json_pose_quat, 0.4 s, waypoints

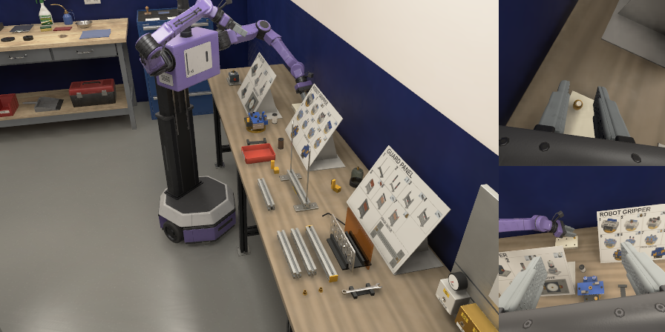R 389 48 560, 47 67 -57, 82 -57 0, 94. L 559 442 84, 62 -29 -73, -42 -91 0, 32. Base. Camera 1741 -1558 1138, -53 65 -54, 78 63 -2
{"right": {"position": [0.389, 0.048, 0.560], "rotation": [0.214, -0.787, -0.409, -0.409], "gripper": 0.094}, "left": {"position": [0.559, 0.442, 0.084], "rotation": [0.080, 0.909, -0.202, 0.357], "gripper": 0.032}, "base": [0.000, 0.000, 0.000]}

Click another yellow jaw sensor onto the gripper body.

{"left": {"position": [0.560, 0.442, 0.041], "rotation": [0.074, 0.912, -0.188, 0.358]}}
